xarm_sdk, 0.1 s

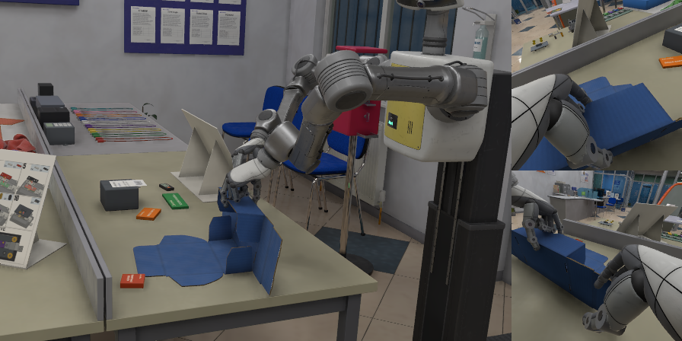R 496 -240 154, -1 51 -86, 95 28 16, 27, tips 14 21 134, 16 81 135, 7 47 80, -11 44 71. L 581 -23 152, -5 -34 -94, -100 -2 6, 41, tips 12 -11 134, 16 -87 135, 7 -48 67, -11 -47 60. Base. Camera 984 1581 667, -26 -93 -25, -97 25 5
right.set_servo_cartesian([496.0, -239.9, 154.2, 169.6, -28.9, 111.9])
right.set_gripper_position(219)
right.move_thumb(13.7, 20.8, 134.1)
right.move_index(16.2, 80.6, 135.4)
right.move_middle(6.9, 46.9, 79.7)
right.move_ring(-10.6, 43.8, 71.2)
left.set_servo_cartesian([581.2, -23.4, 152.1, 176.1, -19.7, -87.7])
left.set_gripper_position(334)
left.move_thumb(12.1, -10.8, 134.0)
left.move_index(16.4, -87.1, 135.1)
left.move_middle(6.7, -48.4, 67.3)
left.move_ring(-11.1, -46.8, 59.9)
base.move(0.0, 0.0, 0.0)

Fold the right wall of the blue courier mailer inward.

right.set_servo_cartesian([508.0, -242.2, 125.3, 168.8, -32.8, 110.4])
right.set_gripper_position(218)
right.move_thumb(13.2, 21.0, 134.0)
right.move_index(16.0, 80.6, 135.3)
right.move_middle(6.9, 47.0, 79.9)
right.move_ring(-10.6, 43.5, 70.8)
left.set_servo_cartesian([581.5, -23.3, 151.5, 175.3, -19.8, -87.5])
left.set_gripper_position(208)
left.move_thumb(15.1, -38.4, 130.0)
left.move_index(17.7, -68.0, 132.9)
left.move_middle(6.7, -47.8, 68.0)
left.move_ring(-11.1, -46.9, 59.9)
base.move(0.0, 0.1, 0.0)
